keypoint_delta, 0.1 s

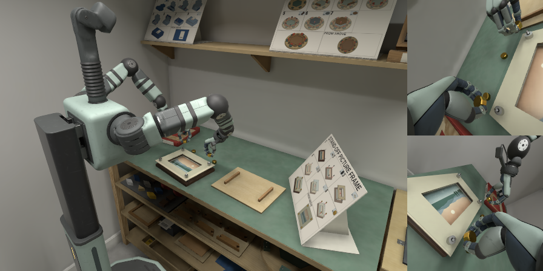R 31 661 1146, 0 100 1, -67 0 74, 18, tips 13 25 104, 20 56 105, 4 56 105, -8 36 47. L -113 658 1299, 0 100 1, -92 0 -40, 18, tips 13 -25 104, 19 -56 105, 5 -56 105, -9 -36 47. Base. Camera 1617, 0 43 90, 100 1 0

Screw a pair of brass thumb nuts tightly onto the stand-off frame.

R492500487492500512508500487t501514495i499492498m500492497r500499501 L492500492513499506485499493t500490497i499504499m500506498r500500500 B500500500
